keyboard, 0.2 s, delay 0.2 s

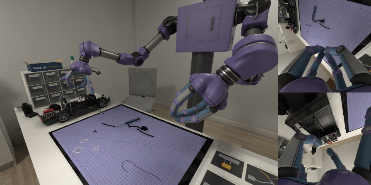R -423 217 803, -36 90 -25, -35 -38 -86, 27, tips 0 -23 163, 146 0 158, 0 23 163, -142 0 161. L 130 219 414, -62 74 25, 76 47 45, 8, tips 0 14 179, 13 0 179, 0 -14 178, -13 0 179. Camera 390, -1 31 95, 100 3 0

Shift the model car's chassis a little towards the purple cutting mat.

R> a13 f11 s10 k1 e4
